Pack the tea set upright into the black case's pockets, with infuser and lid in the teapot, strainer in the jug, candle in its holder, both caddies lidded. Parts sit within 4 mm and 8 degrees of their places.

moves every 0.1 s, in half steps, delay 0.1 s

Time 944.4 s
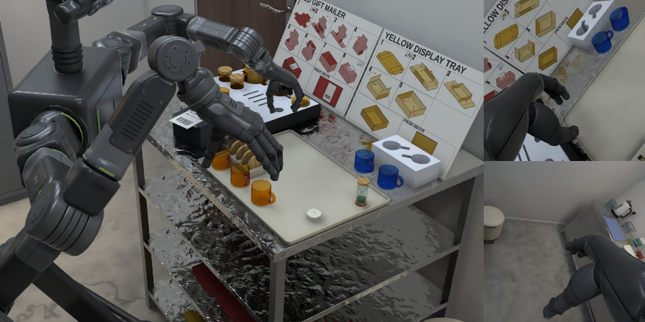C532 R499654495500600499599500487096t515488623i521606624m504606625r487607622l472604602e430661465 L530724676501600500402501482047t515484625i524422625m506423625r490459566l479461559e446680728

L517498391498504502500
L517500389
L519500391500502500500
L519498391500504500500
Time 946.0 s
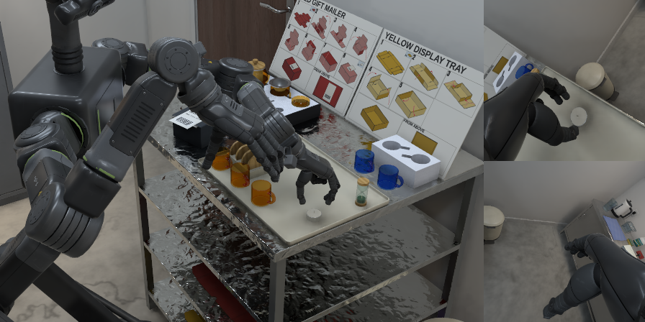C532 R499654494500600500599500487096t515488623i521606624m504606625r487607622l472604602e430661465 L545746593500600501401500489047t515484625i524422625m506423625r490459566l479461559e494697666

L498518502
hold
hold
hold
hold
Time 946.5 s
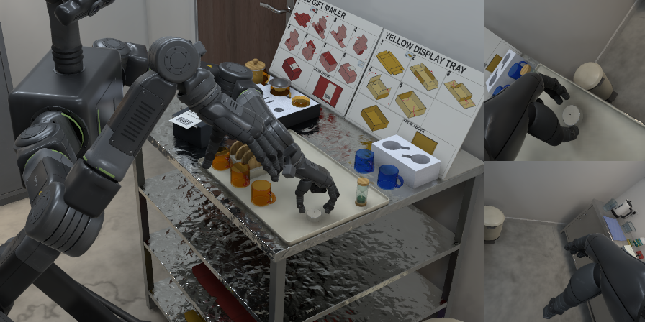C532 R499654494500600500599500487096t515488623i521606624m504606625r487607622l472604602e430661465 L545748593500600500401500490047t515484625i524422625m506423625r490459566l479461559e493698666

hold
L498498508
hold
hold
L498496502
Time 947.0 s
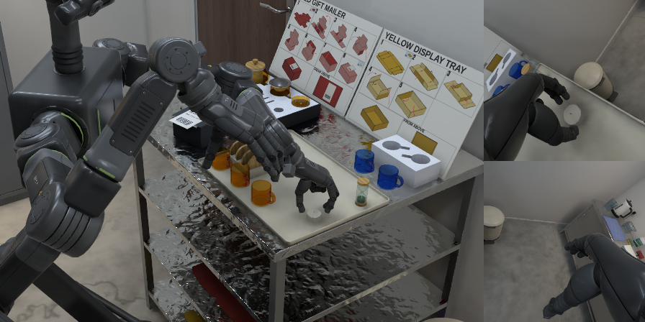C532 R499654494500600500599500487096t515488623i521606624m504606625r487607622l472604602e430661465 L545748594500600500401500490047t515484625i524422625m506423625r490459566l479461559e493698667

hold
L498498502
L498508502
L498520500
L498520500
hold
